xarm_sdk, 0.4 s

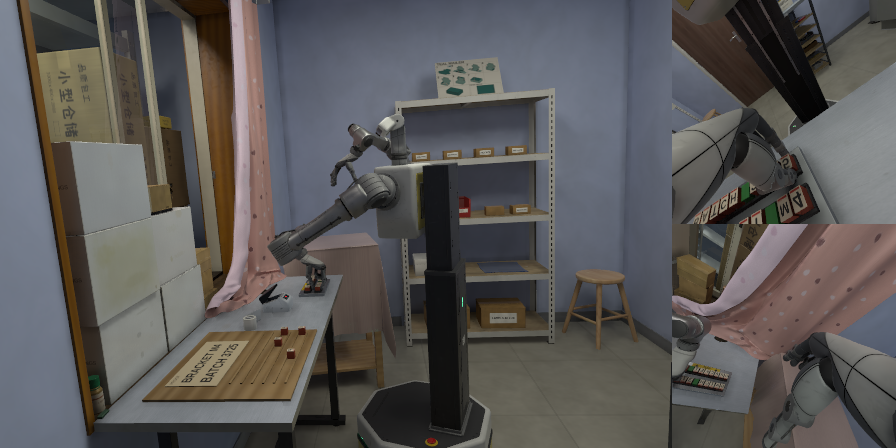R 407 -242 483, 0 0 -100, 100 0 0, 104, tips 9 -10 133, 25 112 135, 7 113 135, -11 113 131. L 452 28 43, -1 1 -100, 95 32 -1, 9, tips 16 -34 135, 18 -69 136, 7 -48 68, -11 -46 60. Base. Camera -474 1725 598, 43 -89 -14, -90 -42 -7
right.set_servo_cartesian([406.6, -242.1, 483.3, -179.9, 0.0, 90.0])
right.set_gripper_position(850)
right.move_thumb(8.8, -10.0, 133.1)
right.move_index(24.9, 112.3, 134.9)
right.move_middle(6.5, 112.7, 135.3)
right.move_ring(-11.4, 113.1, 131.3)
left.set_servo_cartesian([451.7, 28.1, 42.7, -179.5, -1.0, 108.9])
left.set_gripper_position(71)
left.move_thumb(15.7, -33.6, 134.7)
left.move_index(17.5, -68.7, 135.9)
left.move_middle(7.0, -48.3, 67.7)
left.move_ring(-10.8, -46.2, 60.0)
base.move(0.0, 0.0, 0.0)

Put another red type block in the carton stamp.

right.set_servo_cartesian([406.7, -242.0, 483.2, -179.9, 0.0, 90.0])
right.move_thumb(8.8, -9.9, 133.1)
left.set_servo_cartesian([451.8, 28.3, 42.8, -179.5, -1.0, 108.9])
left.set_gripper_position(91)
left.move_thumb(15.6, -31.7, 134.6)
left.move_index(17.5, -70.6, 136.1)
left.move_middle(7.0, -48.1, 67.5)
left.move_ring(-10.8, -45.4, 60.6)
base.move(0.1, -0.1, 0.0)
